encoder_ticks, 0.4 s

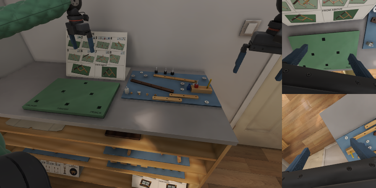R joints 111 44 -91 113 -70 97 -109, 668 -135 247, 0 0 -100, 0 100 0, 110. L joints 142 80 -126 103 101 -103 22, 636 626 230, 0 0 -100, 0 -100 0, 110. Torso joints 538. Base. Head 26 37. Camera 140 38 461, 71 36 -61, 44 -90 0
3315,2544,1017,3334,1246,3148,803,110,3665,2961,616,3221,3198,873,2293,110,538,0,0,2048,2348,2468

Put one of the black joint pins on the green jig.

3316,2542,1018,3334,1247,3149,805,110,3666,2964,617,3222,3198,872,2291,110,538,-18,25,2147,2348,2468
